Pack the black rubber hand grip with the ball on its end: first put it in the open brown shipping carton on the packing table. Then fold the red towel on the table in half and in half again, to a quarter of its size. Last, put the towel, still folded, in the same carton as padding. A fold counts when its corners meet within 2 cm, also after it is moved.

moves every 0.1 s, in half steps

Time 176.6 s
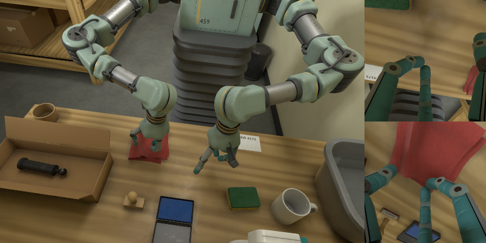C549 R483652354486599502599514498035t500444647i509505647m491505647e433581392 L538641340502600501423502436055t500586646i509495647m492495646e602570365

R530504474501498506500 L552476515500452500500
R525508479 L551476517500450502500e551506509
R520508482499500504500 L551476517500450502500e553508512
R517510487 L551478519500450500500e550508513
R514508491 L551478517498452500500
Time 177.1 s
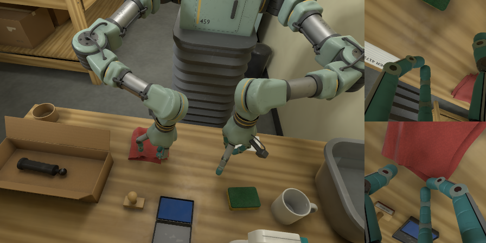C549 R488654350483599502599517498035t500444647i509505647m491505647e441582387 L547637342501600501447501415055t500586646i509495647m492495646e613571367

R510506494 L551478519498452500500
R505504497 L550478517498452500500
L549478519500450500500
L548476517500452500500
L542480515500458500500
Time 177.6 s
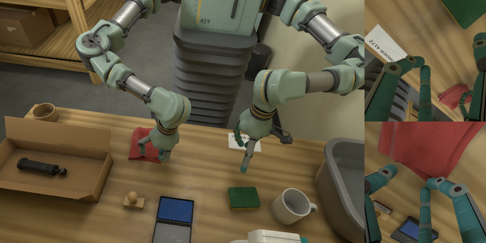C549 R489655348483598502598517498035t500444647i509505647m491505647e443583387 L557633346500600500480500402055t500586646i509495647m492495646e624571370

L534484512500468500500
L521488509500480500500
L511492506
R500498502 L503496505500496500500
hold
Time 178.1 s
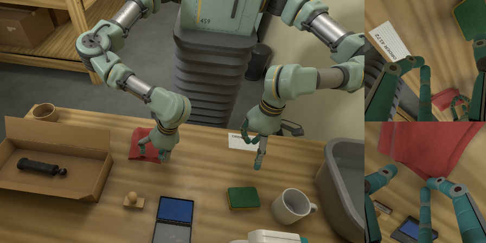C549 R489655348483598502598517498035t500444647i509505647m491505647e443583387 L563630347500600500498500400055t500586646i509495647m492495646e629571372

L500498502
hold
hold
hold
L498498502
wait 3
Rt500491500i509505500m496502500
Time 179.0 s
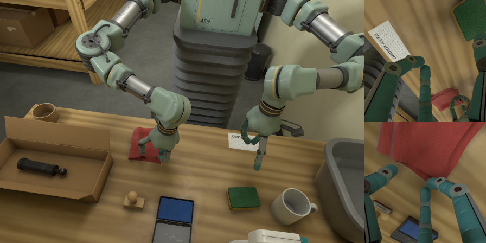C549 R489656348483598502598517498035t500444647i509505647m491505647e443583387 L563630347500600500498500400055t500586646i509495647m492495646e628571372

Rt500495502i508505499
Rt500496502i510506500m496502500
Rt500496502i513507502
Rt500494501i514508502
Rt500492500i514508501
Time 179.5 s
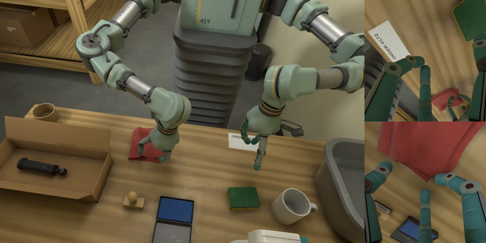C549 R489655348483598502598517498057t500434649i524514648m487508647e443583387 L563630347500600500498500400055t500586646i509495647m492495646e628571372

Rt500491499i514508500
Rt500491499i514508500
Rt500492499i514508499
Rt500492498i510506499
Rt500492498
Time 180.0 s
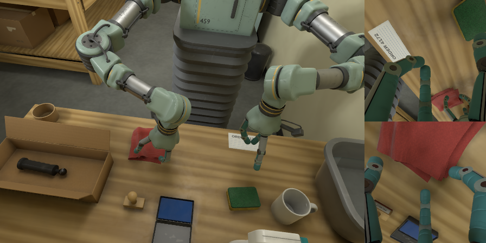C549 R489655348483598502598517498081t500421648i544526647m487508647e443583387 L563630347500600500498500400055t500586646i509495647m492495646e628571372

Rt500494498
hold
hold
R495516505
R490534508
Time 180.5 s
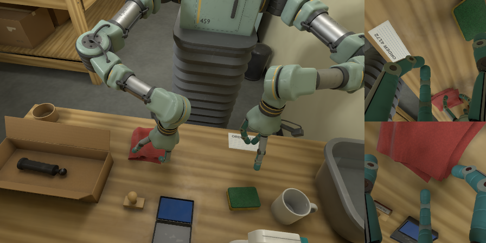C549 R489657348483598502598517498086t500415646i546527647m487508647e443583387 L563630347500600500498500400055t500586646i509495647m492495646e628571372

R490546508
R494542507
R499530504
R499518504
hold
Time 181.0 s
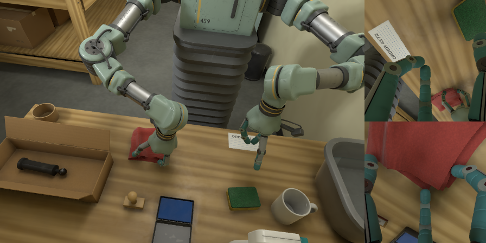C549 R488663349483599502599517498086t500415646i546526646m487508647e443587388 L563630347500600500498500400055t500586646i509495647m492495646e628571372

hold
hold
L498498502
hold
hold
Ri486492501
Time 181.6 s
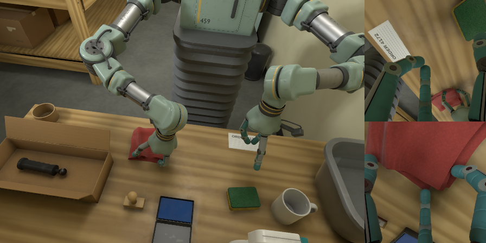C549 R488663349484599503599516498086t500415646i546526646m487508647e443588388 L563630347500600500498500400055t500586646i509495647m492495646e628571372

Ri488494502
R498506502i488494502
Ri488495502
Ri487495501
Ri487495501
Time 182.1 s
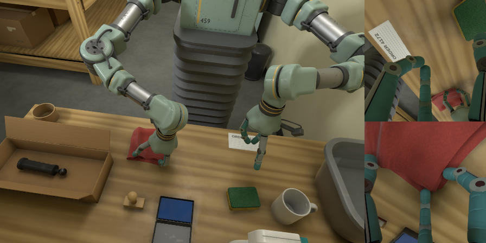C549 R489663349484599503599516498077t500415646i535518648m487508647e443588388 L563630347500600500498500400055t500586646i509495647m492495646e628571372

Ri486495500
Ri487495499
hold
hold
hold
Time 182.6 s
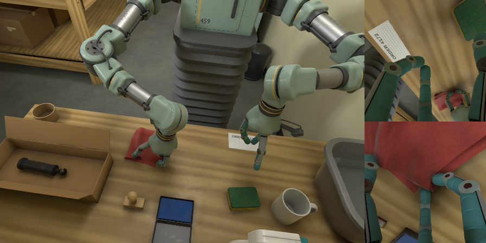C549 R488664349483599503599517498065t500415646i520510646m487507647e443588388 L563630347500600500498500400055t500586646i509495647m492495646e628571372

Rm499501500
R497502503m498501501
R497496503m497501501
R497486503
R498476502m497501501
R500468502500498500500m500501500
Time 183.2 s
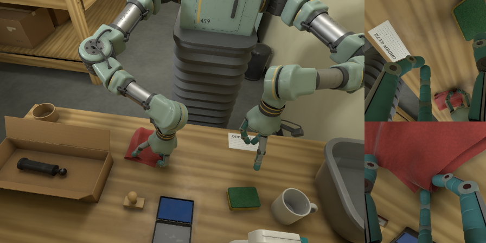C549 R488663349483598502598517498066t500415646i519511646m485508647e443587388 L562631347500600500498500400055t500586646i509495647m492495646e628571372

R502470500499488494500m501500500
R502476500499476485500
R502482498498466479500m502499499
R500486498499462477500
R502488498499462477500
